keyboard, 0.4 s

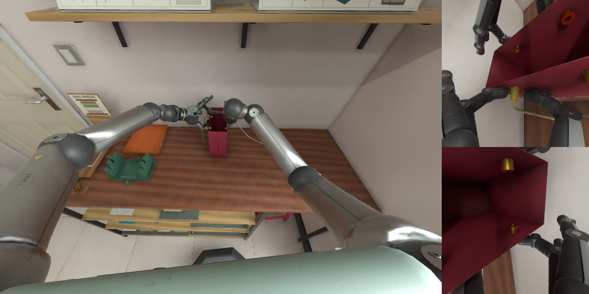R 48 494 634, 0 71 71, 2 -71 71, 5, tips 0 -14 128, 23 78 145, 0 9 131, -23 78 145. L -58 499 638, 78 45 44, -2 72 -69, 23, tips 0 22 127, 23 -101 130, 0 -19 129, -23 -101 131. Base. Camera 667, 0 76 65, 100 0 0

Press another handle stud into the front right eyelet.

R> d9 x5 L> a17 w1 z3 thumb 0 4 2 index 0 -5 -4 middle 0 -7 3 ring 0 -5 -4
